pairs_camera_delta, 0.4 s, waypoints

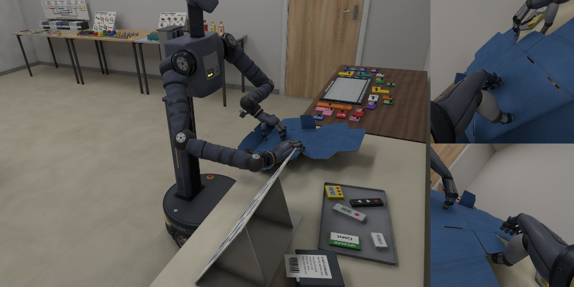R 340 50 1425, 70 34 62, 51 -85 -11, 60, tips 15 9 124, 21 84 125, 4 85 125, -12 85 122, -28 87 109. L 292 -26 1632, 28 90 33, -81 4 58, 74, tips 14 -2 124, 21 -90 126, 4 -91 125, -13 -92 121, -28 -93 108. Base. Camera 1543, -6 -88 -48

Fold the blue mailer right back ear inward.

R: position x=+5 y=-20 z=+1 rotation rx=-0.3 ry=-0.4 rz=+0.9 grip=-1 thumb thumb_x=+0 thumb_y=+0 thumb_z=+0 index index_x=+0 index_y=+0 index_z=+0 middle middle_x=+0 middle_y=+0 middle_z=+0 ring ring_x=+0 ring_y=+0 ring_z=+0 | L: position x=+4 y=+9 z=+5 rotation rx=+3.1 ry=-2.6 rz=+3.9 grip=+1 thumb thumb_x=+2 thumb_y=+0 thumb_z=+0 index index_x=+0 index_y=+0 index_z=+0 middle middle_x=+0 middle_y=-1 middle_z=+0 ring ring_x=+0 ring_y=+0 ring_z=+0 little little_x=+0 little_y=-1 little_z=+0
